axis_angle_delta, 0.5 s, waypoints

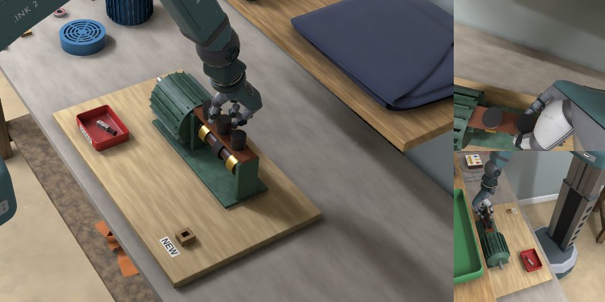R 654 0 1019, -16 39 -91, 75 -55 -37, 21, tips 15 21 124, 15 70 126, 7 44 63. Camera -200 -739 1979, 56 48 -68, 67 -74 3

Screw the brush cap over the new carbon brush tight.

position: 0.1 0.5 0.0; rotation: -0.28 0.08 0.96 51.9; gripper: 2.3; thumb: 0.0 -0.1 0.0; index: 0.0 0.2 0.0; middle: 0.0 0.0 0.6
